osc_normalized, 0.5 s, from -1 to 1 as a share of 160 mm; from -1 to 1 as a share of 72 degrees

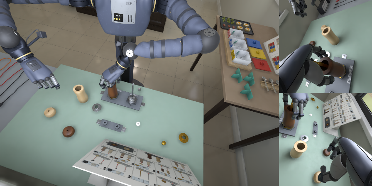R 471 -302 192, 0 0 -100, 65 76 0, 29, tips 16 16 107, 16 78 107, 6 43 74, -10 40 66, -21 39 59. L 402 -53 126, 0 1 -100, -45 90 1, 59, tips 15 -10 124, 24 -84 125, 6 -84 126, -10 -41 66, -21 -39 60. Base. Camera 847 41 711, -55 8 -83, 1 100 9

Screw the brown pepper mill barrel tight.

[0.000, 0.000, 0.000, 0.000, 0.000, 0.000, 0.39, 0.000, 0.000, 0.000, 0.000, 0.000, 0.000, 0.000, 0.000, 0.000, 0.000, 0.000, 0.000, 0.000, 0.000, 0.000, 0.007, -0.002, 0.000, -0.002, -0.003, 0.719, -0.24, 0.000, 0.000, 0.000, 0.000, 0.000, 0.000, 0.000, 0.000, 0.000, 0.000, 0.000, 0.000, 0.000, 0.000, 0.000, 0.000, 0.000, 0.000]
